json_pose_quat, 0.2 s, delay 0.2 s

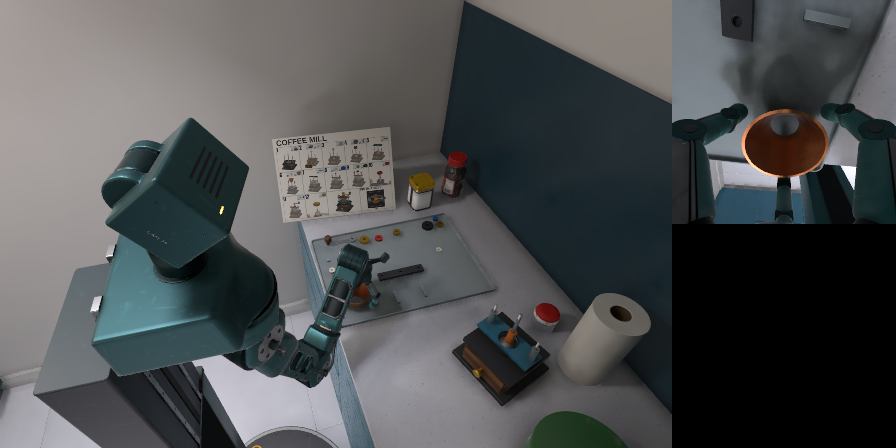R 341 307 36, 0 -1 -100, -33 -95 1, 96, tips 0 -56 152, 49 28 152, -49 28 153. Base. Camera 169 -387 991, 13 72 -68, 98 -21 -4
{"arm": {"position": [0.341, 0.307, 0.036], "rotation": [0.003, 0.986, -0.165, -0.001], "gripper": 0.096, "thumb": [0.000, -0.056, 0.152], "index": [0.049, 0.028, 0.152], "middle": [-0.049, 0.028, 0.153]}, "base": [0.000, 0.000, 0.000]}

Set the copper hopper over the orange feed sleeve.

{"arm": {"position": [0.341, 0.306, 0.027], "gripper": 0.090, "thumb": [0.000, -0.051, 0.152], "index": [0.044, 0.025, 0.152], "middle": [-0.045, 0.026, 0.153]}, "base": [0.000, 0.000, -0.001]}
